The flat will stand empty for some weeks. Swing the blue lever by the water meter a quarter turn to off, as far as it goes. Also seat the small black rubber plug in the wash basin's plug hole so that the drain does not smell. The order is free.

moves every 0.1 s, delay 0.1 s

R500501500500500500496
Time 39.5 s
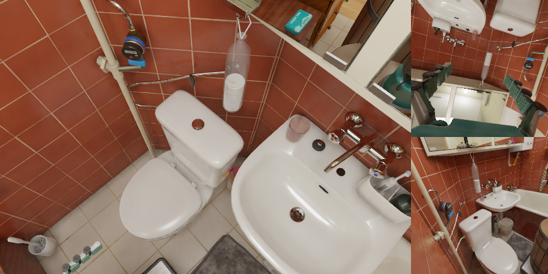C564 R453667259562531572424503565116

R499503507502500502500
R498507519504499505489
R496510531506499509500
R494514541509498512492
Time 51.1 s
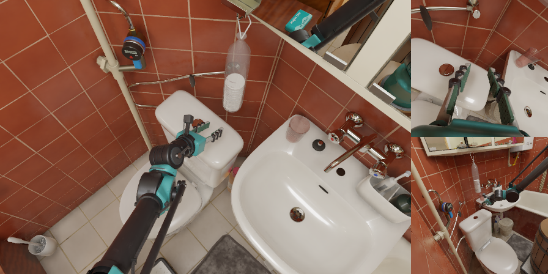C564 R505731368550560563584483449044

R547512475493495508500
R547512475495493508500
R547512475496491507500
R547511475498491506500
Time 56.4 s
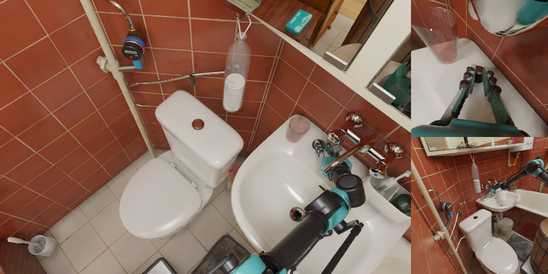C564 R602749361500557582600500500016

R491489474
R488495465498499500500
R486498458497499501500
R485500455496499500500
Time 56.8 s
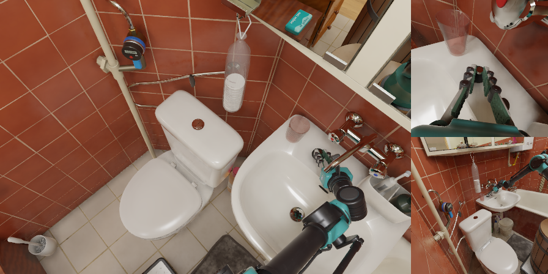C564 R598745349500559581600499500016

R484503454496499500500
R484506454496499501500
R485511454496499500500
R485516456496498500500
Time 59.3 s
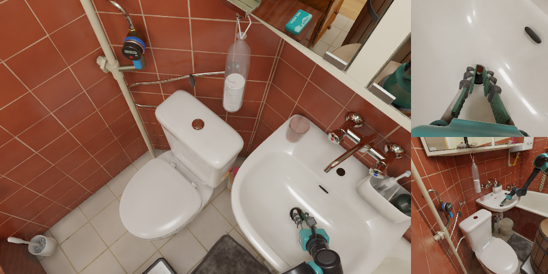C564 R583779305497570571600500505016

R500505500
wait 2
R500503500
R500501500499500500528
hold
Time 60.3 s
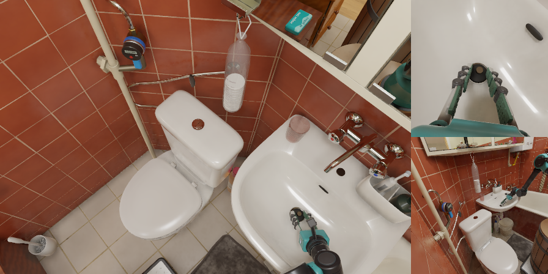C564 R583780304497570571600500505042

R499499500500500500507
R499492495
R500484490500500500514
R501475484
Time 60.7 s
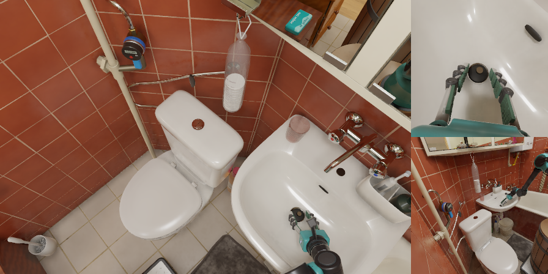C564 R583778304497570571600500505051

R500469481500500500518
R499468480
R500470481500500500511
R501476485
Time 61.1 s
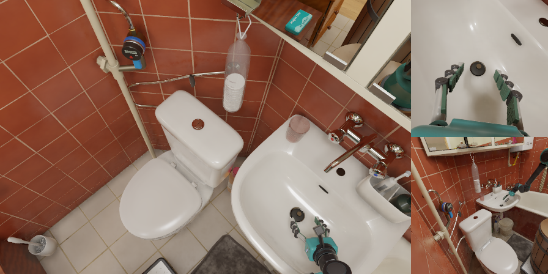C564 R584766296497570571600500505075

R500483489
R499492495
hold
hold
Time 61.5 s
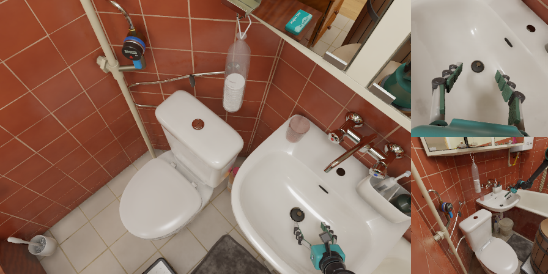C564 R584757291497570571600500505080

hold
hold
R500500500
hold
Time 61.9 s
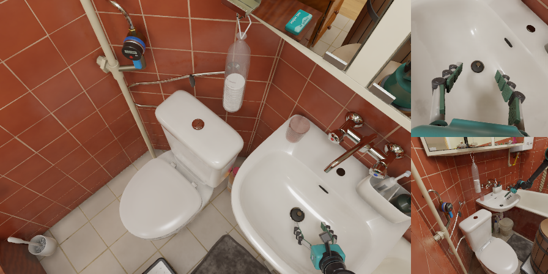C564 R584758291497570571600500505080

hold
hold
hold
hold
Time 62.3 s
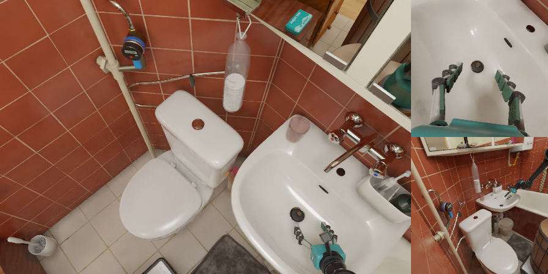C564 R584757291497570571600500505080

done
